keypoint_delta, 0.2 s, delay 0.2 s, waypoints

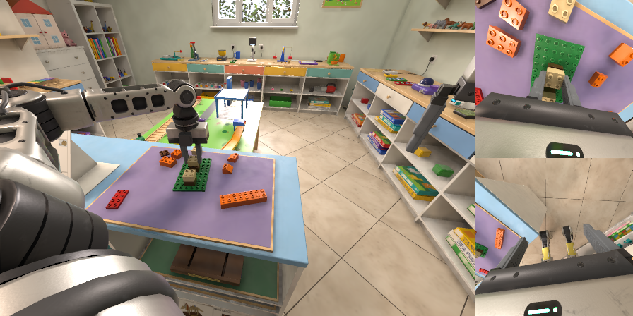R 315 145 199, 0 100 0, 76 0 -65, 110. L -142 350 475, 0 100 0, 100 0 -1, 31. Base. Head 40 36. Camera 408, 0 59 81, 100 0 0

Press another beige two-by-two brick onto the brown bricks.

R500500500 L499512500470500500532500500 B500500500 E499500
